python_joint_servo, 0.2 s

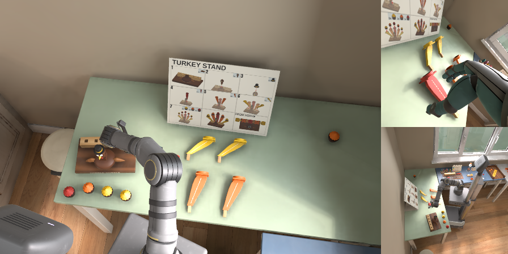R joints -16 58 46 91 109 -88 -23, 413 243 117, 6 -3 -100, 36 -93 5, 62, tips 12 2 104, 17 76 106, 3 77 105. Torso joints 586. Base. Camera -3 -155 1474, 38 21 -90, 43 -90 -2
arm.servo_j([-0.280, 1.010, 0.799, 1.583, 1.904, -1.531, -0.404])
arm.gripper.move(0.062)
arm.move_thumb(0.012, 0.002, 0.104)
arm.move_index(0.017, 0.076, 0.106)
arm.move_middle(0.003, 0.077, 0.105)
torso.move(0.586)
base.move(0.000, 0.000, 0.000)

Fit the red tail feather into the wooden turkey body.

arm.servo_j([-0.212, 1.106, 0.781, 1.395, 1.992, -1.611, -0.644])
arm.move_thumb(0.013, 0.002, 0.104)
arm.move_index(0.017, 0.076, 0.105)
arm.move_middle(0.004, 0.077, 0.105)
